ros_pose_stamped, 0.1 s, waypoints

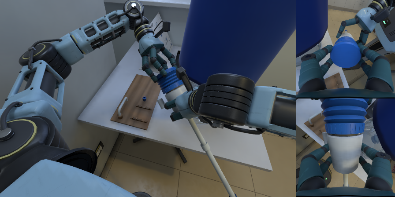R 408 116 979, 48 40 -78, 83 -49 26, 63, tips 19 -40 131, 19 39 131, -19 38 131, -19 -39 131. L 442 205 1038, -28 -78 -57, -94 9 34, 58, tips 19 37 130, 19 -37 131, -19 -38 131, -19 39 131. Base. Head 35 48. Camera 118 47 1311, 55 38 -74, 57 -82 0
right_pose: {position: {x: 0.4076, y: 0.1160, z: 0.9789}, orientation: {x: -0.800, y: -0.502, z: -0.327, w: 0.044}}
right_gripper: {position: 0.0633}
right_thumb: {thumb_x: 0.0189, thumb_y: -0.0404, thumb_z: 0.1308}
right_index: {index_x: 0.0186, index_y: 0.0391, index_z: 0.1312}
right_middle: {middle_x: -0.0186, middle_y: 0.0382, middle_z: 0.1312}
right_ring: {ring_x: -0.0186, ring_y: -0.0394, ring_z: 0.1309}
left_pose: {position: {x: 0.4422, y: 0.2049, z: 1.0377}, orientation: {x: 0.648, y: -0.602, z: 0.182, w: 0.429}}
left_gripper: {position: 0.0578}
left_thumb: {thumb_x: 0.0192, thumb_y: 0.0368, thumb_z: 0.1303}
left_index: {index_x: 0.0186, index_y: -0.0372, index_z: 0.1308}
left_middle: {middle_x: -0.0186, middle_y: -0.0376, middle_z: 0.1308}
left_ring: {ring_x: -0.0186, ring_y: 0.0387, ring_z: 0.1308}
base: {forward: 0.0000, left: 0.0000, turn_left: 0.000}
head: {pan: 0.611, tilt: 0.837}

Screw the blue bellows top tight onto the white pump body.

right_pose: {position: {x: 0.4083, y: 0.1163, z: 0.9803}, orientation: {x: -0.801, y: -0.499, z: -0.328, w: 0.047}}
right_gripper: {position: 0.0483}
right_thumb: {thumb_x: 0.0189, thumb_y: -0.0052, thumb_z: 0.1227}
right_index: {index_x: 0.0196, index_y: -0.0137, index_z: 0.1072}
right_middle: {middle_x: -0.0186, middle_y: -0.0146, middle_z: 0.1073}
right_ring: {ring_x: -0.0176, ring_y: 0.0127, ring_z: 0.1089}
left_pose: {position: {x: 0.4412, y: 0.2039, z: 1.0380}, orientation: {x: 0.646, y: -0.603, z: 0.181, w: 0.431}}
left_gripper: {position: 0.0437}
left_thumb: {thumb_x: 0.0185, thumb_y: 0.0028, thumb_z: 0.1199}
left_index: {index_x: 0.0206, index_y: 0.0148, index_z: 0.1068}
left_middle: {middle_x: -0.0166, middle_y: 0.0145, middle_z: 0.1069}
left_ring: {ring_x: -0.0166, ring_y: -0.0123, ring_z: 0.1089}
base: {forward: -0.0003, left: 0.0004, turn_left: 0.000}
head: {pan: 0.600, tilt: 0.839}
